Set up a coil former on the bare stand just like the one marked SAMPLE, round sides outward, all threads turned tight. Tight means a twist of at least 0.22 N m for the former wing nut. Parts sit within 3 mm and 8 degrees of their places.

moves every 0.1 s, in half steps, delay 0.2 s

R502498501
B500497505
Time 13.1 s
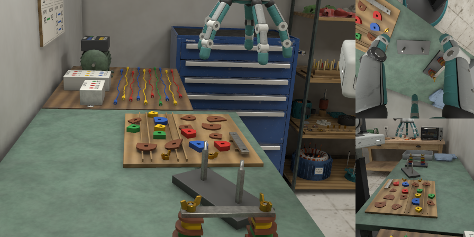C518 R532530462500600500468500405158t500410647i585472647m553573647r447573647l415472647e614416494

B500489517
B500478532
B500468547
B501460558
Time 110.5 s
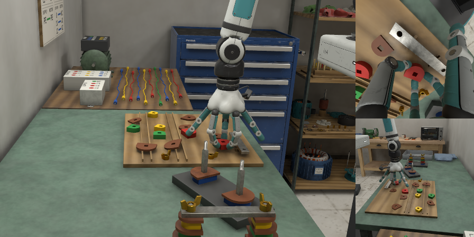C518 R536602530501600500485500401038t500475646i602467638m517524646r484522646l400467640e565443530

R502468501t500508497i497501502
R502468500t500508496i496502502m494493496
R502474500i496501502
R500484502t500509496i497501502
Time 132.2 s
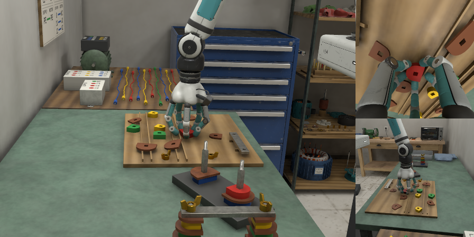C518 R511604552500600500409500541043t500474647i528491647m518526647r482525647l474492647e559452544

Ri488504494m494491495r509489494l510504495
Rt500507497i486504494m493489495r510488493l511505495
R502494501t500508496i485504493r511487492l513505494
R502488501500500500500r511486492
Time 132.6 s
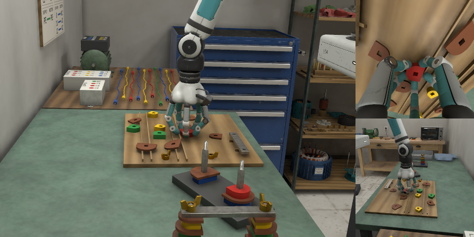C518 R511604552500600500409500541039t500475645i527491646m516523645r482523647l475491646e559452544

R502482501m494491496
R502474501
R502470501i484504493m496496498r509486493
R500468500
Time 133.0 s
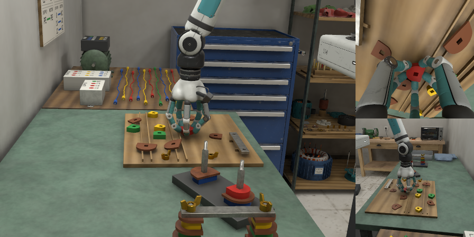C518 R511601552500600500409500541037t500475645i527491646m515520645r483524646l476492646e560450543

R500468500
R502472500t500507497r509485492
R502484501
hold
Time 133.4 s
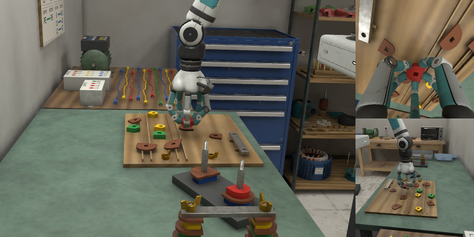C518 R511595552500600500409500541037t500475645i527491646m515520645r483524646l476492646e563446543

hold
Rr508485492l513503494
R502494500
R502482500500496500500
R501464496500488500500
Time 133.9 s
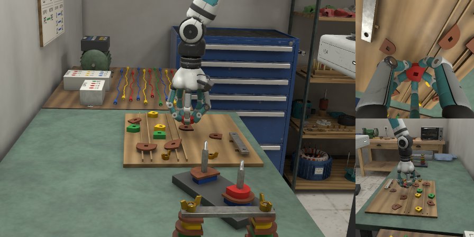C518 R511594552500600500409500541037t500475645i527491646m515520645r483524646l476492646e564445543

R502440481500474502500
R504424466500462502500i484503493m497497498r508485492
R509422449500452500500
R508430437498446500500
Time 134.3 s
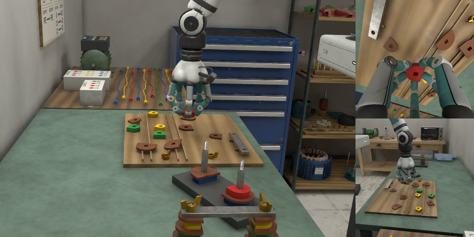C518 R511586550499600500405499532036t500475645i527491646m514520645r482523646l476492646e569440541

R508442428498444500500i486506493r509484491
R508454426500444500500m496494497r510487492l510504495
R508466426500442500500i487509493m494491496r512490493l508503496
R507474424498442500500
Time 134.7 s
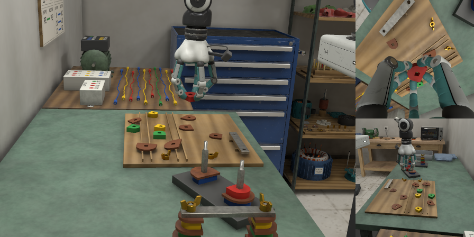C518 R513571537498600500400498493036t500477644i525487646m516523646r480519645l479492644e579431534

R507480424498444500500i486509493r513492495l507503497
R509484424498444500500t499504499i487509493m493490495r513493495
R509490424498442500500m493489495r514492494l506502497
R509496422496442501500i487510493
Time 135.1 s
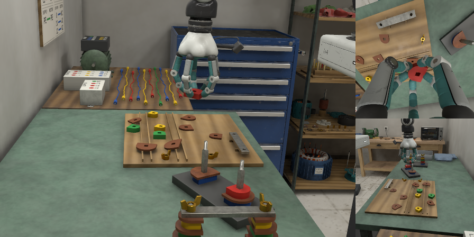C518 R514565520498600499413498451036t500478644i525488646m516524646r480518644l480492644e584428527

R508498418496444501500r514492493
R509498414498444500500i488510493
R511498407498444500500i488511493r514494494
R511498405498448500500r515494494
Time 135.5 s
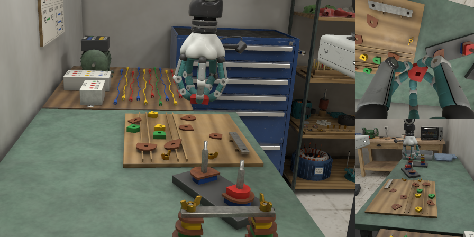C518 R516564502499600497442497418036t500478645i525488646m517524646r481519645l480492644e585428520

R509498414498458500500m492488494l505502498
R508500430498468499500t499503498i487512493r515494494
R506500454498480499500l505501498
R503500477498490500500r516494494
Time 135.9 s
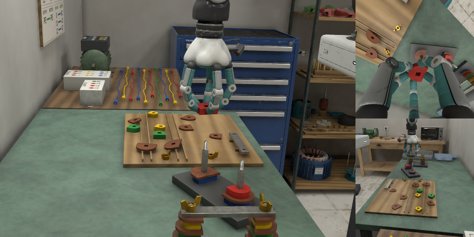C518 R517564481500600497477497403036t500478645i526489646m517524646r482520645l480493644e584430512

R503500493t499502499m491487493r516494493l504500498
Rt499499501i492511495m494491496r512497496l500499500
hold
R502498501m494490495l500499500
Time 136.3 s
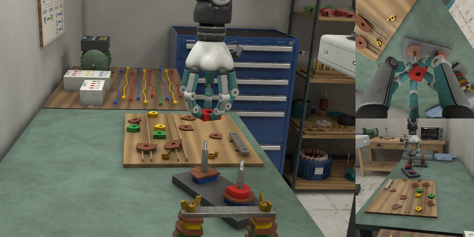C518 R518565474500600496487496401036t500478644i526489646m517524646r482520645l480493644e584431509

R502500501t500502498i491506496m494492496r507495497l504503498
R499516506497494497500
R498532511495488495500l504502498
R496540509495490497500t500502499m494491495r509494496
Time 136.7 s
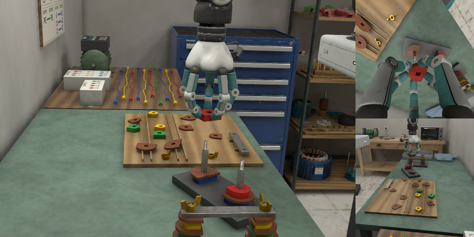C518 R518565474500600496487496401037t500477645i526489646m518524646r482520645l480492644e584431509

R499540506498494499500t500503499i489508495m493490495r510493496l506502497
R501536504t500504499i488508494m492489494r511492495l507503496
R502528501i487509494m491488494l508503496
R502524501t500504498r512492494
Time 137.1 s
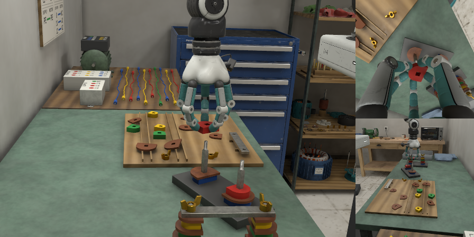C518 R517573475504600493494494400036t500478644i526488646m517524646r481520645l480492644e578435508

R502522501
R503520503
R500520502
R502522501
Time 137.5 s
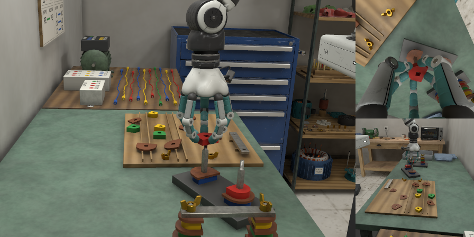C518 R517580475504600493494494400036t500478644i525488646m517524646r481520645l481493644e574439506

R502524501
R500530502
R501540504r513492494
R500544502i487510494
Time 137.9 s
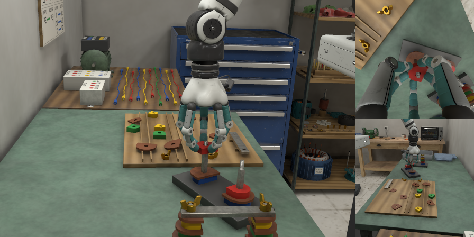C518 R517585475504600493494494400036t500478644i525488646m517524646r481520645l481493644e572441505

R502544501t500503499
R502530501i487510493
R502514501500500500500t500502499i490507495m493490495r509493495l505502497
Rt500501500i497503499m498497499r503498499l502501500
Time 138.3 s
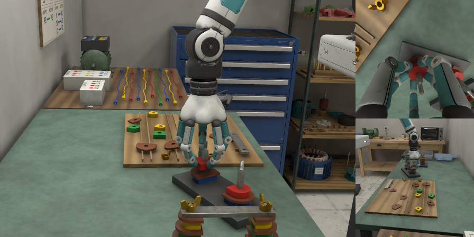C518 R517595475504600494494494400036t500478644i526488646m517524646r482520645l481493644e567447503

Rt500500499i501500500m500501500r500501500l499500500
Rt500499500r500501500
Ri501500500m501500500
Rt500499500m501500500r500501500l499500500
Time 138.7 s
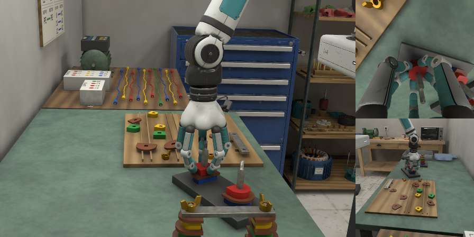C518 R517597475504600494494494400038t500478644i526488646m518525647r480520646l480492644e566449502

Rt500497500i503499500m502502500r499502500l497499500
Rt500491501i507499500m504506500r497507500l491497501
Rt500489502i508500500m504506500r497509501l488497502
Rt500490502m502504500r498507501l490497502
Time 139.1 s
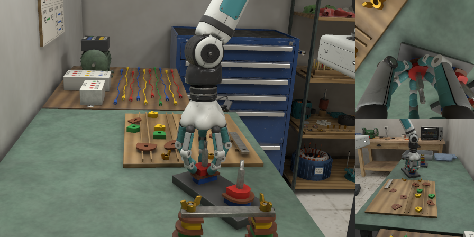C518 R517597475504600494494494400041t500476644i528487646m519526647r480522646l478492644e566449502

Ri503501500m500501500r500503500l493498501
Ri501501500
hold
Rt500499500r500501500
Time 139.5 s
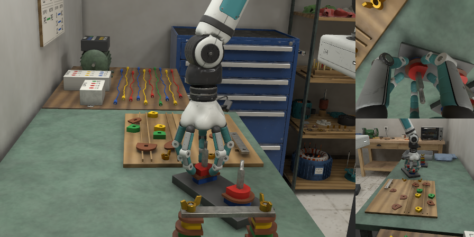C518 R517597475504600494494494400058t500464646i535487646m522531647r477530647l467489646e566449502

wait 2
R500480502
R500458502
R503428503
R501406506
